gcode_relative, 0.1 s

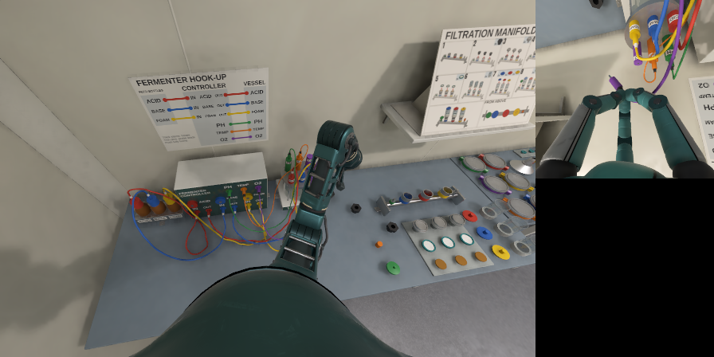R 594 -224 373, 70 -3 -71, 42 83 38, 0, tips 0 -5 153, 6 4 153, -6 4 153. Base. Camera 105 -1 869, 61 -1 -79, -1 -100 0

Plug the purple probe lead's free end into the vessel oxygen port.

G91 G1 X13.0 Y-1.4 Z-2.1 A3.6 B0.1 C-1.1 S26.2
